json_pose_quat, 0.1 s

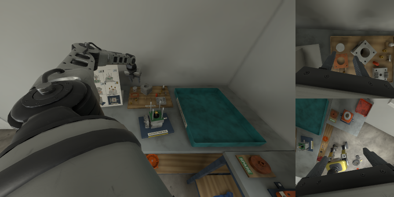R 346 -208 540, 0 0 -100, 0 -100 0, 110. L 424 675 129, 24 20 -95, 66 -75 1, 54. Base. Head 53 42. Camera 90 67 559, 45 59 -67, 80 -60 0
{"right": {"position": [0.346, -0.208, 0.540], "rotation": [0.000, -1.000, 0.000, -0.001], "gripper": 0.110}, "left": {"position": [0.424, 0.675, 0.129], "rotation": [0.053, -0.923, -0.352, -0.149], "gripper": 0.054}, "base": [0.000, 0.000, 0.000], "head": [0.924, 0.734]}

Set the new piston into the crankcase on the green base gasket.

{"right": {"position": [0.346, -0.208, 0.541]}, "left": {"position": [0.430, 0.700, 0.100], "rotation": [0.059, -0.928, -0.334, -0.155]}}
